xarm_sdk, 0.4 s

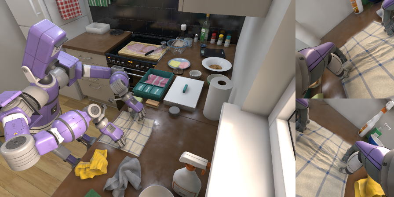R 533 -106 16, 2 0 -100, 99 -17 2, 25, tips 15 25 125, 21 64 126, 4 66 126, -13 66 121. L 568 76 15, 2 -1 -100, -98 17 -2, 28, tips 15 -22 125, 21 -64 126, 4 -66 126, -12 -66 122. Base. Camera 854 -534 754, -25 71 -66, 96 29 -5
right.set_servo_cartesian([533.4, -106.2, 15.8, 178.9, 0.0, 80.2])
right.set_gripper_position(222)
right.move_thumb(14.6, 24.9, 124.9)
right.move_index(20.6, 64.4, 125.6)
right.move_middle(4.0, 65.6, 125.5)
right.move_ring(-12.9, 66.3, 121.4)
left.set_servo_cartesian([567.6, 75.5, 15.4, -179.1, -0.2, -100.0])
left.set_gripper_position(250)
left.move_thumb(14.6, -21.7, 124.6)
left.move_index(21.0, -64.0, 125.8)
left.move_middle(4.0, -65.7, 125.5)
left.move_ring(-12.5, -66.0, 121.7)
base.move(0.0, 0.0, 0.0)

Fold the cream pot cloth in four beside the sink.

right.set_servo_cartesian([534.2, -106.8, 13.3, 178.8, 0.1, 80.2])
right.set_gripper_position(60)
right.move_thumb(14.6, 35.3, 124.1)
right.move_index(20.6, 54.9, 125.7)
right.move_middle(4.0, 56.3, 125.6)
right.move_ring(-12.9, 58.2, 121.4)
left.set_servo_cartesian([568.5, 75.5, 13.1, -179.0, -0.2, -100.0])
left.set_gripper_position(94)
left.move_thumb(14.6, -30.7, 124.9)
left.move_index(21.0, -53.4, 125.9)
left.move_middle(4.0, -56.4, 125.6)
left.move_ring(-12.5, -57.9, 121.7)
base.move(0.1, 0.0, 0.0)
